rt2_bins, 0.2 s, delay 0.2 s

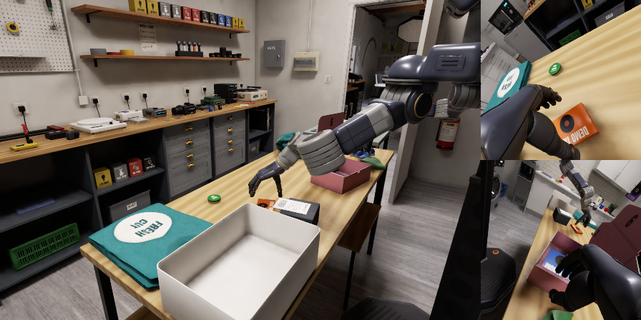R 443 -222 937, -21 19 -96, -14 96 23, 30, tips 15 24 125, 21 69 126, 4 69 126, -12 70 122, -28 72 109. L 441 396 865, 0 0 -100, -69 -72 0, 90, tips 15 6 125, 21 -99 125, 4 -99 125, -13 -100 121, -28 -98 106. Base. Camera -311 983 1336, 80 -50 -33, -53 -85 -1

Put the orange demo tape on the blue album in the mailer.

0 128 128 128 128 128 128 175 128 128 128 128 128 128 128 128 128 128 128 128 128 128 128 127 132 107 128 128 130 16 128 128 128 128 128 128 128 128 128 128 128 128 128 128 128 128 128 128
